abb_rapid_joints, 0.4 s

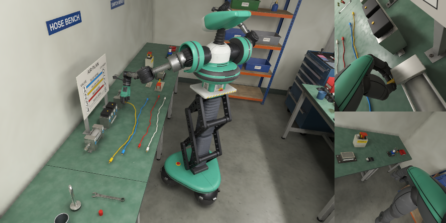R joints 93 64 -52 101 -103 99 -149, 476 -315 568, 0 0 -100, 100 0 0, 96, tips 15 -12 123, 21 106 124, 4 106 125, -13 107 122, -28 104 102. L joints 35 60 -52 67 57 -90 150, 385 532 64, 18 -10 -98, 80 -56 21, 7, tips 14 -37 124, 23 -59 125, 7 -59 125, -10 -43 56, -22 -42 51. Torso joints 403. Base. Camera -1073 979 992, 72 -42 -56, -47 -88 6
T_ROB_R: MoveAbsJ [93.3,63.6,-52.3,100.6,-103.4,98.7,-149.0], vmax, fine, tool0;
T_ROB_R: g_MoveTo 96.0;
T_ROB_R: Set_thumb [14.9,-12.0,123.1];
T_ROB_R: Set_index [21.1,105.6,124.2];
T_ROB_R: Set_middle [3.9,106.3,125.3];
T_ROB_R: Set_ring [-12.5,106.7,121.6];
T_ROB_R: Set_little [-28.1,104.4,102.2];
T_ROB_L: MoveAbsJ [34.7,60.2,-51.5,67.5,57.3,-89.9,149.8], vmax, fine, tool0;
T_ROB_L: g_MoveTo 6.9;
T_ROB_L: Set_thumb [14.3,-37.3,123.5];
T_ROB_L: Set_index [23.2,-59.0,124.9];
T_ROB_L: Set_middle [6.5,-59.4,124.8];
T_ROB_L: Set_ring [-9.9,-43.1,56.1];
T_ROB_L: Set_little [-22.0,-42.0,50.6];
Set_torso [402.7];
Set_base [0.0,0.0,0.0];

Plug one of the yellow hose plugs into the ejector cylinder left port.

T_ROB_R: MoveAbsJ [93.3,63.5,-52.3,100.5,-103.5,98.7,-149.0], vmax, fine, tool0;
T_ROB_L: MoveAbsJ [34.6,60.2,-51.5,67.6,57.3,-89.9,149.8], vmax, fine, tool0;
T_ROB_L: g_MoveTo 2.2;
T_ROB_L: Set_thumb [13.8,-36.6,123.6];
T_ROB_L: Set_index [23.1,-59.1,125.0];
T_ROB_L: Set_middle [6.7,-59.4,124.8];
T_ROB_L: Set_ring [-10.0,-42.9,56.0];
T_ROB_L: Set_little [-21.6,-42.0,50.5];
Set_base [0.1,0.0,0.0];
